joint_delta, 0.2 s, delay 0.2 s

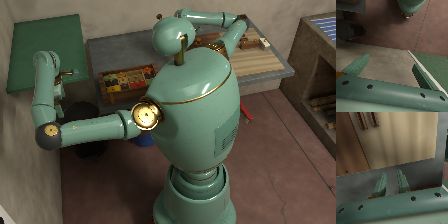R joints 79 85 -54 131 136 -122 34, 388 -366 108, 1 1 -100, -81 59 -1, 27. L joints 138 68 -100 110 -120 133 -135, 454 348 228, 0 0 -100, -76 65 0, 110. Torso joints 201. Base. Camera -466 773 1124, 45 -53 -72, -77 -63 -2

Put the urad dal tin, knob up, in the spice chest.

R481736447483460659188500 L500500500500499500500500 B500500500
